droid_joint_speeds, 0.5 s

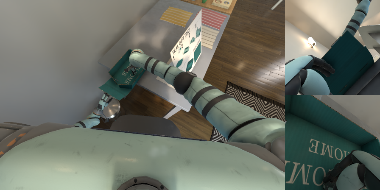R joints 65 -3 -60 45 60 -71 49, 505 116 811, -21 -12 -97, 83 50 -24, 0, tips 10 29 103, 17 35 103, 4 38 103. L joints -9 40 -41 76 7 81 -24, 318 258 784, 86 -42 -28, -25 12 -96, 60, tips 12 -4 105, 17 -75 105, 3 -78 104. Torso joints 296. Base. Head 6 63. Camera 89 8 1400, 39 4 -92, 10 -100 -1

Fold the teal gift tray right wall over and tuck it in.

[0.00, 0.00, 0.00, -0.01, 0.00, 0.01, -0.01, 1.00, 0.000, 0.000, 0.000, 0.000, 0.000, 0.000, 0.000, 0.000, 0.000, -0.10, 0.07, 0.03, 0.15, 0.02, -0.03, -0.02, 0.24, 0.000, 0.000, 0.000, 0.000, 0.000, 0.000, 0.001, 0.005, 0.003, 0.000, 0.000, 0.000, 0.000, 0.00, 0.00]
